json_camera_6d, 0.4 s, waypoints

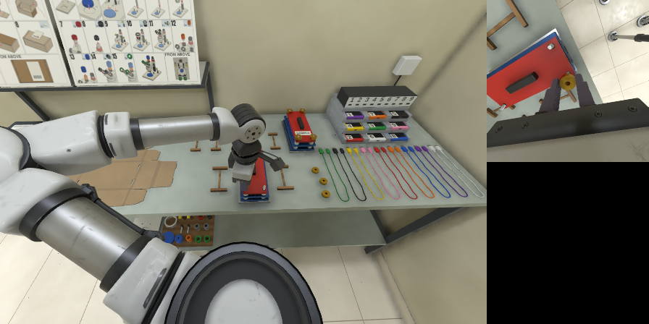R 7 62 555, 0 64 77, -23 75 -62, 27. Base. Head 0 50. Camera 576, 0 -64 -77
{"arm": {"position": [0.007, 0.062, 0.555], "rotation": [0.973, 0.175, -0.151, -0.231, 0.746, -0.624], "gripper": 0.027}, "base": [0.000, 0.000, 0.000], "head": [0.003, 0.873]}

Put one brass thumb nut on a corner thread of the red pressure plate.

{"arm": {"position": [0.007, 0.069, 0.562], "rotation": [0.973, 0.175, -0.152, -0.232, 0.746, -0.624], "gripper": 0.017}, "base": [0.000, 0.000, 0.000], "head": [0.006, 0.872]}
